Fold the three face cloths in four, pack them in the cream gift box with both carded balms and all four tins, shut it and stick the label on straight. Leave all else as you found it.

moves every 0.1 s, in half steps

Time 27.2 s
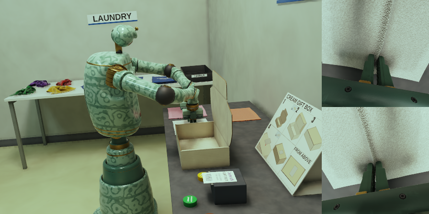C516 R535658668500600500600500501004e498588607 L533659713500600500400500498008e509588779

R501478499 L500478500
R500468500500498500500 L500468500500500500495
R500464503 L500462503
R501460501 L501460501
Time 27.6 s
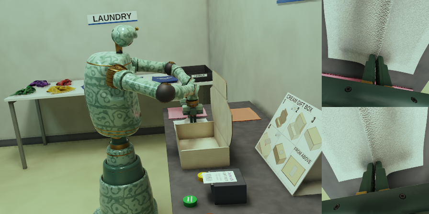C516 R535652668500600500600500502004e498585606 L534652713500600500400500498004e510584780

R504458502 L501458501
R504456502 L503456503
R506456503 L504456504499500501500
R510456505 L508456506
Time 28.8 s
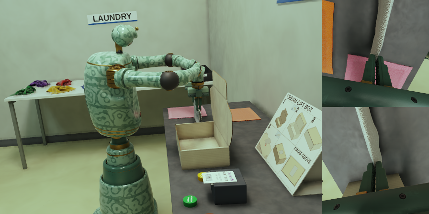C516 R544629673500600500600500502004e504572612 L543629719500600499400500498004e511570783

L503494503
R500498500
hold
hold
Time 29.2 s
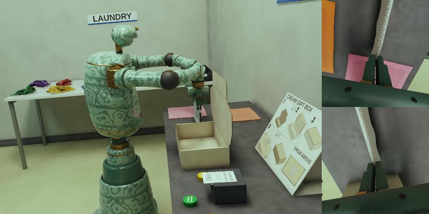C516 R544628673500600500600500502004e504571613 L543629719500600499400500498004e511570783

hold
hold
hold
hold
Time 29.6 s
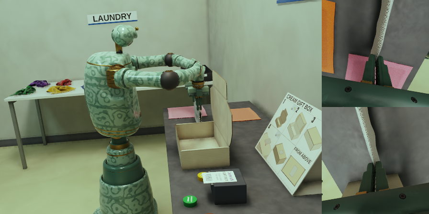C516 R544628673500600500600500502004e504571613 L543629719500600499400500498004e511570783

hold
hold
hold
hold
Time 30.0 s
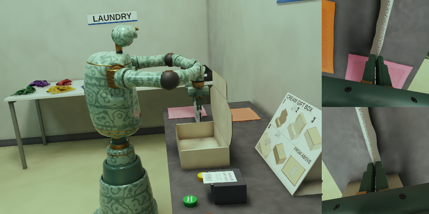C516 R544628673500600500600500502004e504571613 L543629719500600499400500498004e511570783

hold
hold
hold
hold
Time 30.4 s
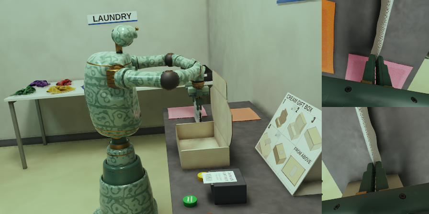C516 R544628673500600500600500502004e504571613 L543629719500600499400500498004e511570783

R490504501 L490502501501500499500
R482508501 L482506501
R477510499500500497500 L477510499502500496500
R477510499 L479512501
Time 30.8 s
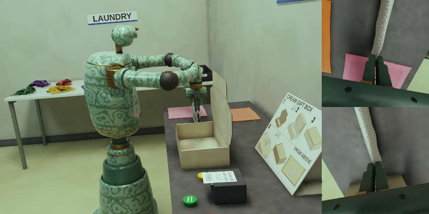C516 R541630674502600500600498502004e503572611 L540631719502600500400502498004e510570784

R476514500502500496500 L479512501502500496500
R476516500500500494500 L477512499500500494500
R476516498499500493500 L476516500499500493500
R475518499499500493500 L476518500499500493500
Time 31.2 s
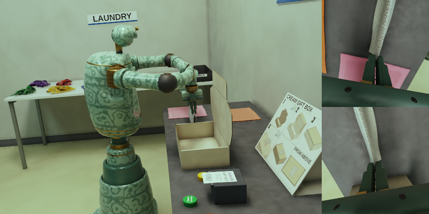C516 R536634673506600500600494502004e501574608 L535634719506600500400506498004e510571787

R476520500500500492500 L476520500500500492500
R476522500500500492500 L476522500500500492500
R475524499500500492500 L475524499500500492500
R473524497500498492500 L475526499502500490500
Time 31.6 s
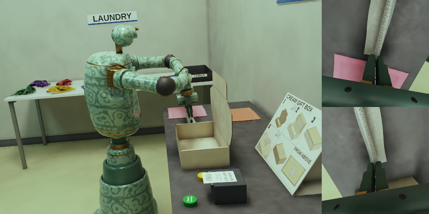C516 R531639673512599500599488502004e499577606 L530639718512599500401512498004e510574788

R475524499500500492500 L473526500502500490500
R472526499500500492500 L473526500500500492500
R472526499500500489500 L473526500500500492500
R473524500500500489500 L473524500500500489500
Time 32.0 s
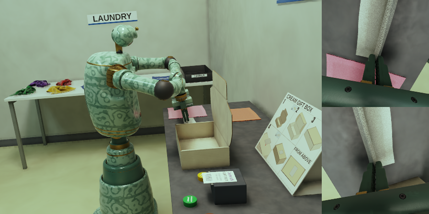C516 R526644673519598501598481502004e497580603 L524645718519598501402519498004e509576789

R475522499499500490500 L475524499500500489500
R475522499499500490500 L476522500502500490500
R477522499500500492500 L476522500500500492500
R477520499500500492500 L477520499500500492500
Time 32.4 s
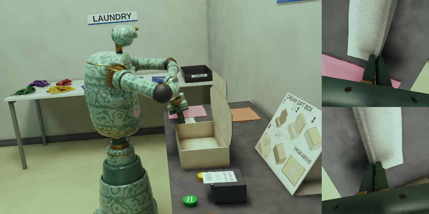C516 R521649673525597500597475502004e495584602 L519650718525597501403525498004e509579788

R477520499500500492500 L479520501500500492500
R480518499500500492500 L479518501500500492500
R480516499500500492500 L480516499500500492500
R482516498499500493500 L482516501502500493500
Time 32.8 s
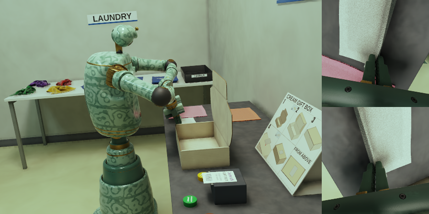C516 R516653673531595501595469502004e493588601 L515654718531595501405531499004e509581787

R483516499499500493500 L483516499500500494500
R486514499500500494500 L484514501500500494500
R489508500 L490508501
hold
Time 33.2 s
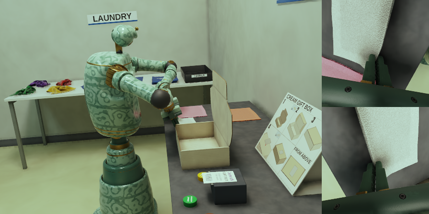C516 R514656673533594501594467502004e492590601 L513656718534594501406534499004e509583785

hold
hold
hold
R500498500499500499510 L499498501500500500510
R500498500499500499518 L499498501500500500518
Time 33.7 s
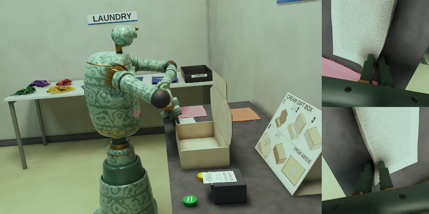C516 R514656673534594500594466502022e493590601 L513656718533594501406534499021e509583785

R497496500 L499498501
L497498500
hold
hold
hold
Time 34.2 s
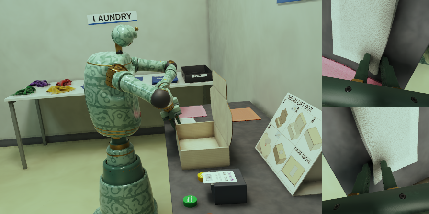C516 R514655673534594500594466502022e493590601 L512656718534594501406534499022e509583785

R487480501501500499507 L487478501500500500507
R477460502501500501512 L477460502500500500510
R483454502501508504500 L481454503500500503500
R493458504504516507505 L494458508500500508500
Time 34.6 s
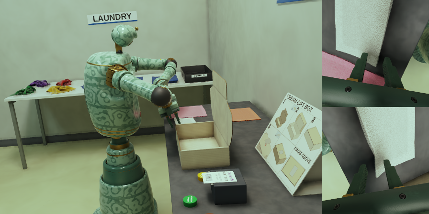C516 R511649673533594500594467500034e493587601 L509649719533594501406533499032e510578785

R501458507507522510500 L503460519499500514500
R505458512507524513506 L507462529499500514505
R507460513507524513500 L511462539499500514500
R509462516507526513505 L514464544501500516503e483486559
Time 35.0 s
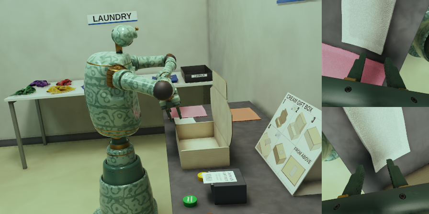C516 R512640675525597500595476482045e496580603 L511641724523597500403523498037e508572794

R509470516507528513500 L514470544501500516500e482490554
R509476516505530512500 L512478543499500514500
R508484514505532509500 L514482539498500510500
R509486516504534504505 L514486539500500506500
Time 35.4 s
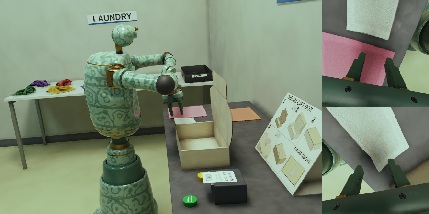C516 R514635678517599500591485461050e499575606 L514636733514599500401514499040e505570805

R509488516503536503500 L515486537501500504500
R509490516501536504500 L517486539501500504503
R509490516503536506500 L517488539
R509490516504538504504 L517488539500500503500
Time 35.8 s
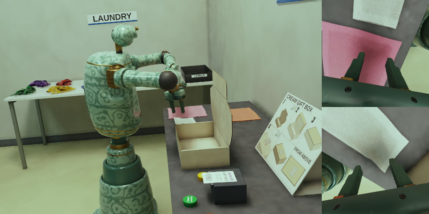C516 R516633682513599498578489438055e503571611 L518633741511599500401511499043e501569812

R508490517504538504500 L515488537500500506500
R508492517504538504500 L514490536500500506503
R508492517503536503500 L516492535
R508492517503536503504 L516492535500500503500
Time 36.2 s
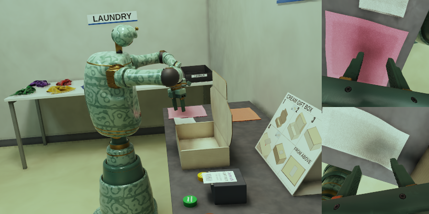C516 R518631685509600498557493418059e505568615 L521631749507600500400507499046e497568818

R506494516503534506500 L514492530501500504500
R508496514503532506500 L514494530501500504500
R505496514503532503500 L514496527
R505496514503530503504 L513496526500498503503
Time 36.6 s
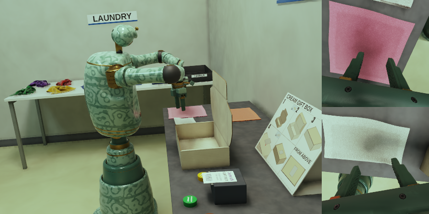C516 R519630689505600498536496407063e507565618 L524630756505600500400505499046e494568822

R505496514503528503500 L510496523500500503500
R505498514503526503500 L510496523500500503500
R507498513503526503500 L512498522500500503500
R505498512503524503503 L510498520500500503500
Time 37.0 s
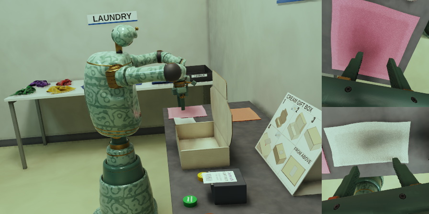C516 R521630692502600499517499401067e508564621 L527630761502600500400502498049e492568824

R504498513501524501500e505504512 L509498519500500503500
R502498511501522501500e504502507 L509498516
R501500507501514501500 L507498510
hold
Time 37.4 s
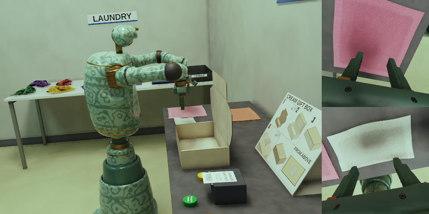C516 R522630694501600500502500400070e509564623 L529630764501600500400501498049e491569826

hold
hold
hold
R501520501
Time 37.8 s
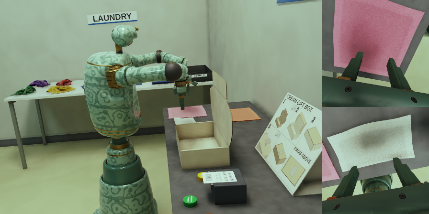C516 R522630694501600500502500400070e509564623 L529630764501600500400501498049e491568826

R504542502500500500497
R506560503
R510566505
R510570505
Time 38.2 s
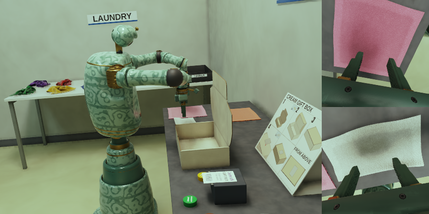C516 R524643695500600500502500400067e510571625 L529630764501600500400501498049e491568826

R508568503500498500500
R506562503
R506550503
R504530502
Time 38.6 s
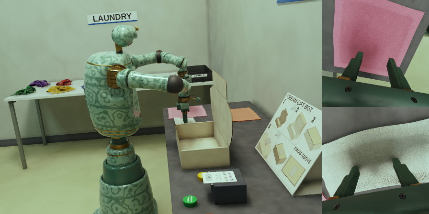C516 R525655695500600500502500400067e510580627 L529630764501600500400501498049e491568826

hold
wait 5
R499498501
hold
hold
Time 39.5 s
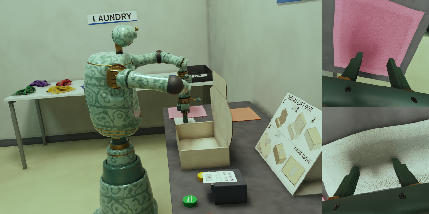C516 R525656696500600500502500400067e510581627 L529630764501600500400501498049e491568826

R499498499
hold
R500502500
R500504500
R500506500
R499506499
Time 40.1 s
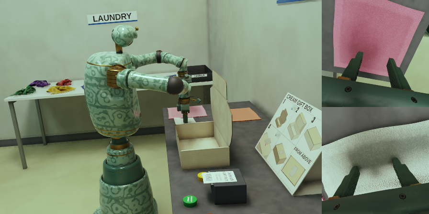C516 R525656696500600500502500400067e510582627 L529630764501600500400501498049e491568826

R497506500
R499506501500500500497
R500506500500500500496
R499506499
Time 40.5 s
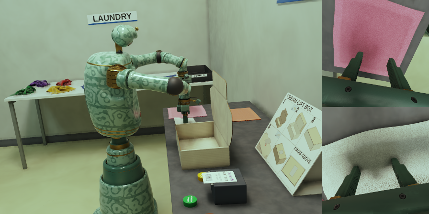C516 R525658696500600500502500400064e510582627 L529629764501600500400501498049e491568826

hold
hold
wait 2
R499504499499500501503
hold
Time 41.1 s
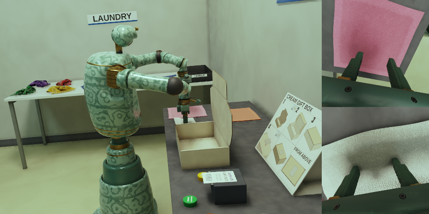C516 R525658696500600500502500400066e510582627 L529630764501600500400501498049e491568826

R499506499500500500492
hold
hold
hold
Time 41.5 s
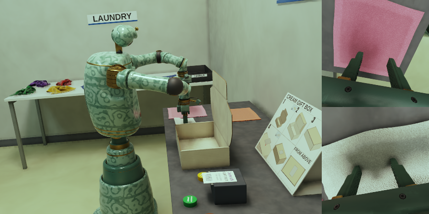C516 R525658696501600500502500400059e510583627 L529630764501600500400501498049e491568826

R499504499499500501494
hold
R499506499
hold
R499506499500500500493
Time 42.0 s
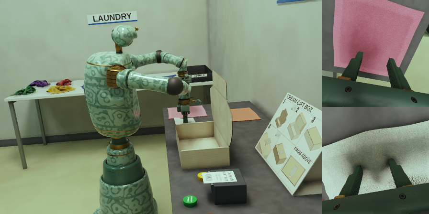C516 R525658696500600500502500400053e510582627 L529629764501600500400501498049e491568826

hold
hold
hold
R499504499499500501494
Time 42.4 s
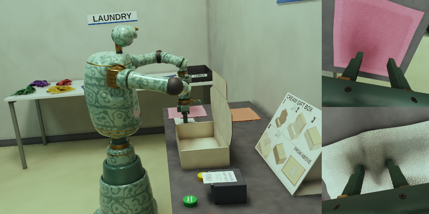C516 R525658696500600500502500400041e510583627 L529629764501600500400501498049e491568826

hold
R499506499500500500500
hold
R499506499500500500494
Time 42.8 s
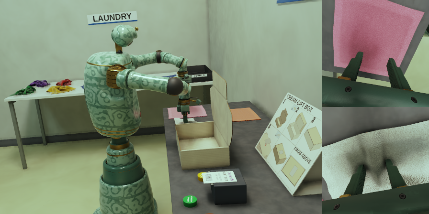C516 R525658696500600500502500400036e510583627 L529629764501600500400501498049e491568826

hold
hold
hold
R499506499500500500493
hold
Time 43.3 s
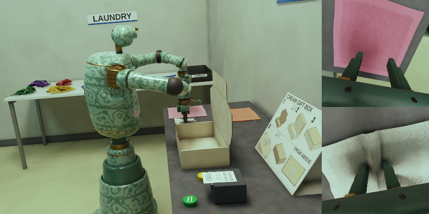C516 R525658696500600501502501400029e510583627 L529629764501600500400501498049e491568826

R499504499
hold
R499506499499500501493
hold
hold
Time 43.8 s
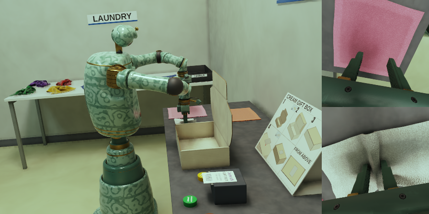C516 R525658696500600500502500400023e510583627 L529629764501600500400501498049e491568826

hold
R499506499500500500494
hold
hold
hold
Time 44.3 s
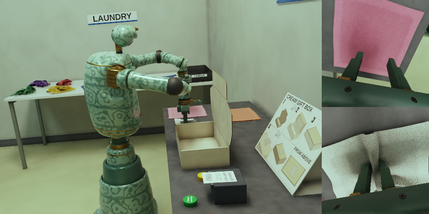C516 R525658696500600500502500400018e510583627 L529629764501600500400501498049e491568826

R499504499500500500491
R499504499500500500491
R499506499499500501494
R499506499499500501494
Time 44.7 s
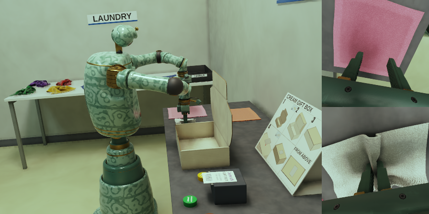C516 R525658696500600500502500400009e510583627 L529629764501600500400501498049e491568826

hold
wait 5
R499486499
R499472499
R499462499
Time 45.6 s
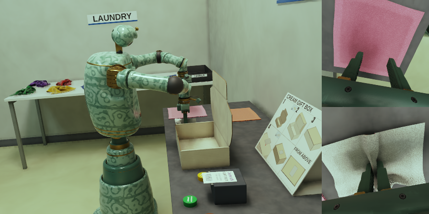C516 R525655696500600500502500400008e510581627 L529630764501600500400501498049e491568826

R499456499
R500450500
R500450500
R501446499
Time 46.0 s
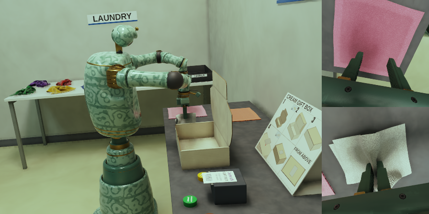C516 R525645695500600500502500400008e510574626 L529629764501600500400501498049e491568826

R500444497499498499500
R500440494
R503438492500500500500
R505434487
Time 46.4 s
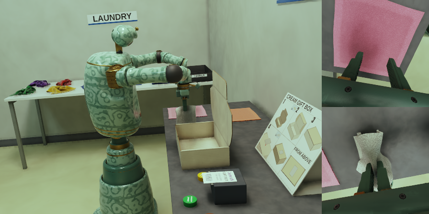C516 R526633694500600500502500400008e510565624 L529630764501600500400501498049e491568826

R506434483
R507436478
R507440475
R507446475
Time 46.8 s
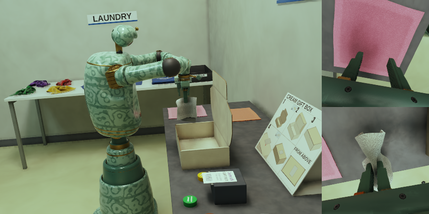C516 R527619690500600500502500400008e507557620 L529630764501600500400501498049e491568826

R507452472
R507460472
R507464469
R507470466
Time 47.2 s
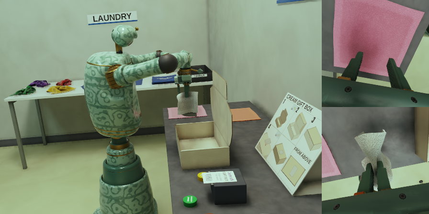C516 R529610684500600500502500400008e503552616 L529630764501600500400501498049e491568826

R506474462
R506478462
R506480465e485504475
R502488479e492504486
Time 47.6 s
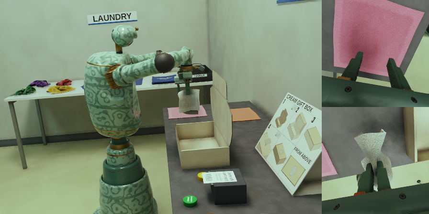C516 R530605676500600500502500400008e499551610 L529630764501600500400501498049e491569826

R500496492
hold
hold
hold
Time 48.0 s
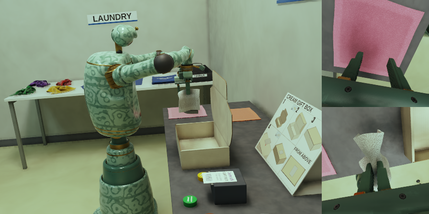C516 R530605675500600500502500400008e499551609 L529630764501600500400501498049e491568826

hold
hold
hold
hold
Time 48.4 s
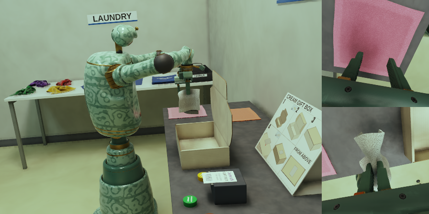C516 R530605675500600500502500400008e499551609 L529630764501600500400501498049e491568826

hold
hold
hold
hold
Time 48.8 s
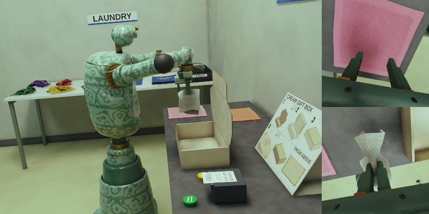C516 R530605675500600500502500400008e499551609 L529630764501600500400501498049e491568826

hold
hold
hold
hold
